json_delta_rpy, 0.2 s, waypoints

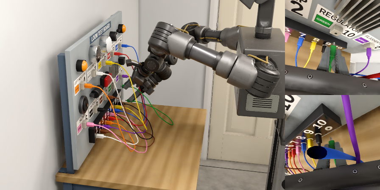R 616 -189 96, 68 35 -64, -3 -86 -50, 13. L 628 -128 193, 66 -27 -70, -3 -94 34, 13. Base. Camera 255 1610 890, 16 -91 -39, -99 -17 0

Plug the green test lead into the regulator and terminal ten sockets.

{"right": {"position": {"x": 7.8, "y": 0.7, "z": 1.8}, "grip": 0.00}, "left": {"position": {"x": 8.4, "y": -1.5, "z": -0.2}, "grip": 0.00}, "base": {"forward": 0.1, "left": 0.0, "turn_left": 0.0}}
